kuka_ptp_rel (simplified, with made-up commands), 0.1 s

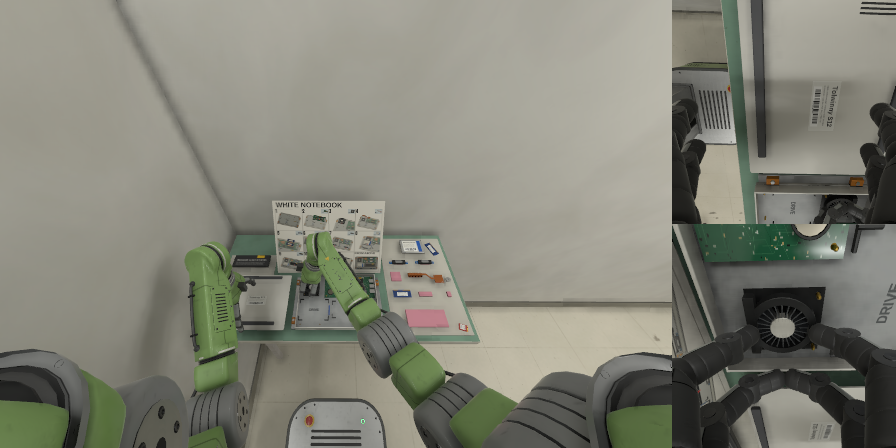R joints -30 13 36 43 160 103 -3, 512 112 46, 1 25 -97, -100 0 -1, 37, tips 19 -26 146, 18 27 146, -18 7 140, -18 -7 140. L joints 18 -30 65 76 124 143 -74, 407 305 117, 0 0 -100, 100 0 0, 126, tips 18 74 147, 18 -74 147, -18 -74 147, -18 74 147. Torso joints 823. Base. Camera 112 2 819, 68 0 -74, 0 -100 0

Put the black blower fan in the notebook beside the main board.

R: PTP_REL {A1 0.00, A2 -0.04, A3 0.07, A4 0.04, A5 -0.04, A6 0.09, A7 -0.03}
R: GRIP(21.9)
R: SET_thumb({thumb_x 0.0, thumb_y -8.1, thumb_z 2.0})
R: SET_index({index_x 0.0, index_y 10.9, index_z 2.9})
R: SET_middle({middle_x 0.0, middle_y 10.7, middle_z 2.5})
R: SET_ring({ring_x 0.0, ring_y -10.7, ring_z 2.5})
